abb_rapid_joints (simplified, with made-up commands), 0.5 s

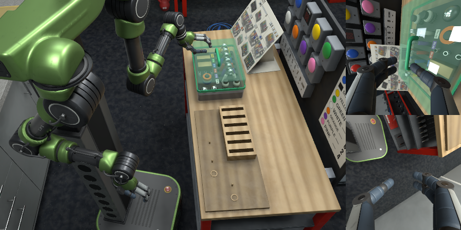R joints 3 -50 138 0 -108 0, 170 -225 957, 35 -2 -94, 94 -4 35, 40, tips 0 -29 145, 12 28 146, -12 28 146. L joints 75 -8 123 17 -104 -55, 312 564 1071, 83 22 -51, -49 -12 -86, 27, tips 0 23 146, 12 -21 146, -12 -21 147. Torso joints 768. Base. Camera 468 -673 2077, -18 60 -78, 98 21 -6
T_ROB_R: MoveAbsJ [2.8,-49.9,138.1,0.0,-107.7,-0.1], v10, fine, tool0;
T_ROB_R: g_MoveTo 39.7;
T_ROB_R: Set_thumb [0.0,-29.1,145.3];
T_ROB_R: Set_index [11.5,27.7,146.3];
T_ROB_R: Set_middle [-11.5,27.7,146.3];
T_ROB_L: MoveAbsJ [75.1,-7.6,122.8,17.4,-104.4,-54.7], v10, fine, tool0;
T_ROB_L: g_MoveTo 27.3;
T_ROB_L: Set_thumb [0.0,23.0,145.7];
T_ROB_L: Set_index [11.5,-21.4,146.5];
T_ROB_L: Set_middle [-11.5,-21.3,146.8];
Set_torso [768.5];
Set_base [0.0,0.0,0.0];

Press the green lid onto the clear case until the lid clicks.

T_ROB_R: MoveAbsJ [3.0,-49.9,138.0,-0.1,-107.7,-0.3], v10, fine, tool0;
T_ROB_R: g_MoveTo 39.8;
T_ROB_R: Set_thumb [0.0,-28.9,144.9];
T_ROB_R: Set_index [11.5,28.0,146.4];
T_ROB_R: Set_middle [-11.5,28.0,146.4];
T_ROB_L: MoveAbsJ [80.0,-9.6,127.0,21.5,-106.0,-57.5], v40, fine, tool0;
T_ROB_L: g_MoveTo 45.0;
T_ROB_L: Set_thumb [0.0,31.5,145.7];
T_ROB_L: Set_index [11.5,-29.9,146.5];
T_ROB_L: Set_middle [-11.5,-29.8,146.8];
Set_base [0.1,0.0,0.0];
